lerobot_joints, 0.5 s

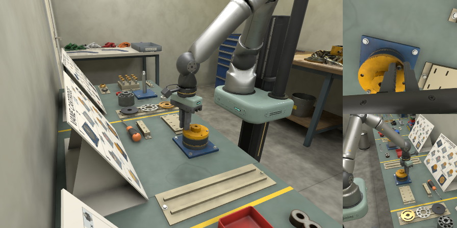R joints -61 39 -46 114 41 44 153, 462 192 79, 0 0 -100, 29 -96 0, 13. Torso joints 515. Base. Camera 816 794 447, -40 -81 -42, -90 43 2
{"j1.pos": -60.6, "j2.pos": 39.4, "j3.pos": -45.7, "j4.pos": 114.3, "j5.pos": 41.1, "j6.pos": 43.8, "j7.pos": 152.9, "grip.pos": 12, "t1.pos": 515.3, "forward.pos": 0.0, "left.pos": 0.0, "turn_left.pos": 0.0}

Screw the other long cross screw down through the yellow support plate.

{"j1.pos": -51.5, "j2.pos": 34.9, "j3.pos": -33.5, "j4.pos": 114.2, "j5.pos": 29.9, "j6.pos": 39.5, "j7.pos": 111.3, "grip.pos": 12, "t1.pos": 515.3, "forward.pos": 0.0, "left.pos": 0.0, "turn_left.pos": 0.0}
